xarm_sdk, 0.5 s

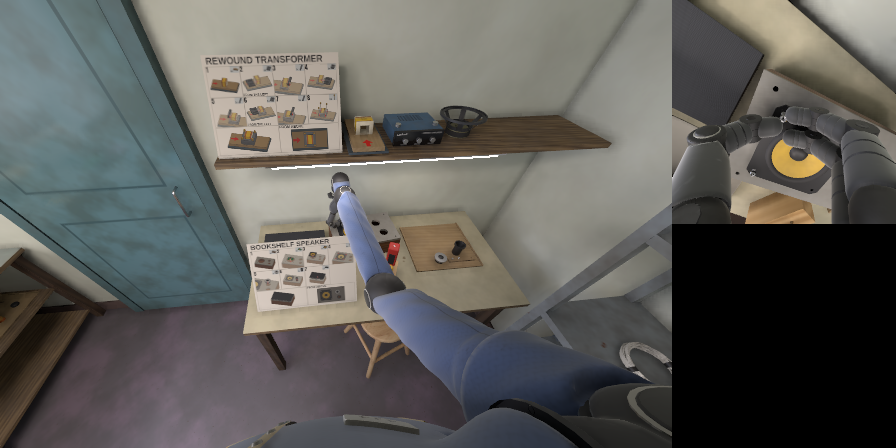R 973 -109 894, 1 0 -100, 50 -86 1, 1, tips 0 -13 159, 15 11 160, -15 10 160. Base. Head -5 45. Camera 140 -11 1751, 70 -7 -71, -10 -100 0
arm.set_servo_cartesian([972.7, -109.0, 894.4, 179.7, -0.2, 30.2])
arm.set_gripper_position(5)
arm.move_thumb(0.0, -13.1, 158.7)
arm.move_index(15.2, 11.0, 160.3)
arm.move_middle(-15.2, 9.6, 160.0)
base.move(0.0, 0.0, 0.0)
head.move(-5.5, 45.2)

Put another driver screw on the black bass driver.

arm.set_servo_cartesian([973.4, -109.3, 887.3, 179.8, -0.1, 30.2])
arm.set_gripper_position(0)
arm.move_thumb(0.0, -12.4, 158.4)
arm.move_index(15.2, 9.8, 159.8)
arm.move_middle(-15.2, 9.5, 160.1)
